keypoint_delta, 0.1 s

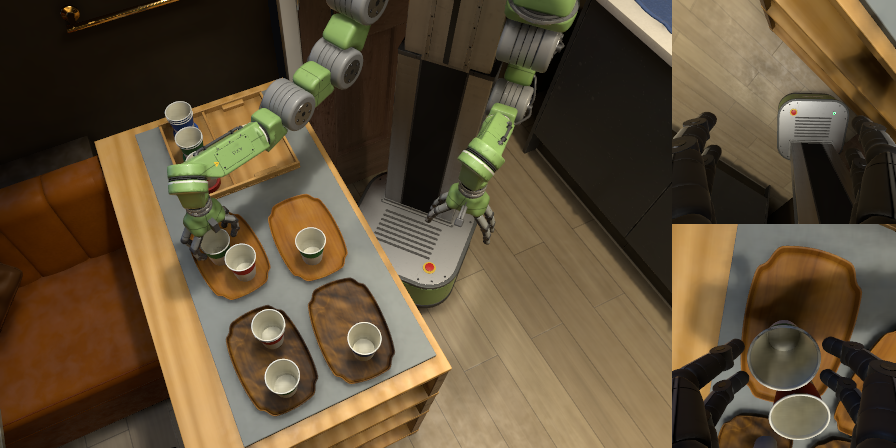R -327 1158 665, 0 100 1, 72 0 70, 75, tips 18 -46 147, 18 45 146, -18 46 147, -18 -46 147. L 278 1152 700, 0 100 0, -91 0 42, 126, tips 18 74 147, 18 -74 147, -18 -74 147, -18 74 147. Base. Camera 2048, -2 85 52, 100 2 0

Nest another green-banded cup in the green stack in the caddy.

R500503500503499503497499497t500501500i500499500m500499500r500501500 L500500500500500500500500500 B500500500
